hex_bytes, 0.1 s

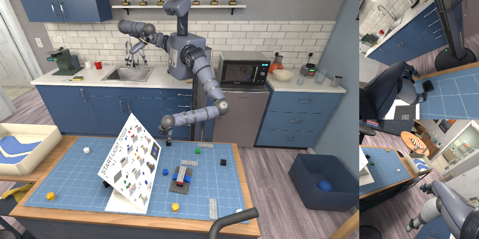R -273 372 1149, 0 100 0, -91 0 -41, 96, tips 15 -12 123, 21 106 124, 4 106 125, -13 107 122, -28 104 102. L -78 747 867, 0 100 0, 27 0 -96, 30, tips 15 -16 124, 15 -78 126, 6 -43 75, -10 -40 66, -21 -40 59. Base. Camera 819, 0 57 82, 100 1 0

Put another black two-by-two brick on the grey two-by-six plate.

8008008008008008000008008008008008008008008008008008008008008008007FA7FA845801800839B10800800800800800800800800800800800800800800800800800800
